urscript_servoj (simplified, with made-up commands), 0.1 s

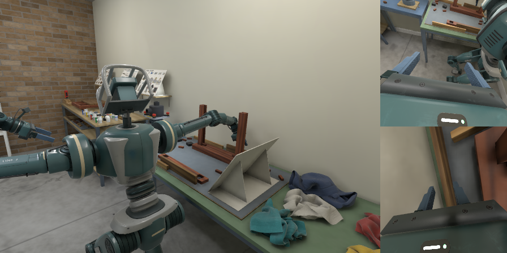R joints 47 117 -93 49 -76 64 -60, -56 -864 97, -37 -31 -88, 1 94 -33, 45. L joints 96 83 -75 106 150 -83 -61, 362 259 281, -3 -86 -51, -100 4 -1, 110. Torso joints 235. Base. Camera -813 390 620, 71 -66 -26, -67 -74 3
right: servoj([0.8265, 2.0360, -1.6273, 0.8496, -1.3292, 1.1124, -1.0494])
right: rq_move(151)
left: servoj([1.6803, 1.4498, -1.3032, 1.8523, 2.6211, -1.4465, -1.0700])
left: rq_move(0)
set_torso([0.235])
set_base([0.000, 0.000, 0.0000])

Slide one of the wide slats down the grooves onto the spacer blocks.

right: servoj([0.8724, 1.9940, -1.7190, 0.8099, -1.3078, 1.0701, -1.0607])
set_base([0.000, 0.000, -0.0001])
